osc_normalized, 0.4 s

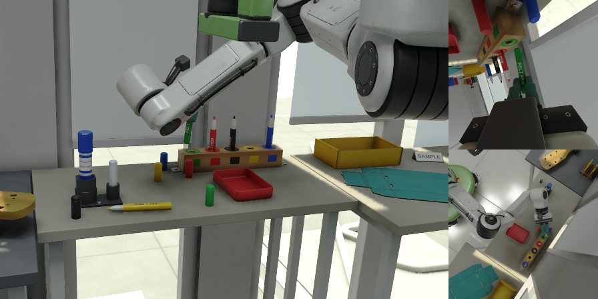R 946 -8 139, 57 -73 -39, 81 58 9, 13. Camera -99 500 420, 83 -48 -30, -48 -87 7

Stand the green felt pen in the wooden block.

[-0.014, -0.039, -0.037, -0.117, 0.057, 0.022, 1.00]
